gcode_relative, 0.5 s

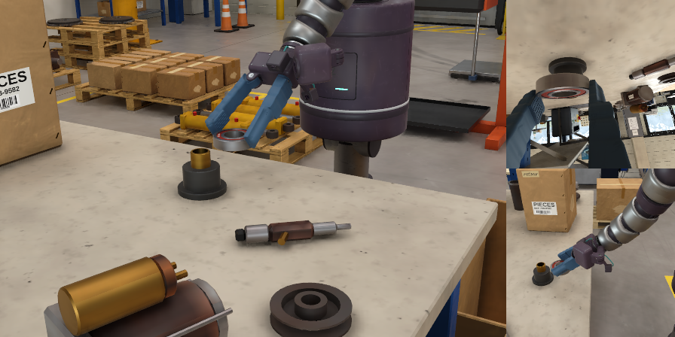R 639 70 91, 79 -5 -61, 6 100 -1, 78. Camera 1582 673 456, -79 -50 -36, -53 85 -2

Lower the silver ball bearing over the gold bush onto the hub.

G91 G1 X63.3 Y-20.8 Z20.1 A0.3 B0.1 C6.4 S59.9
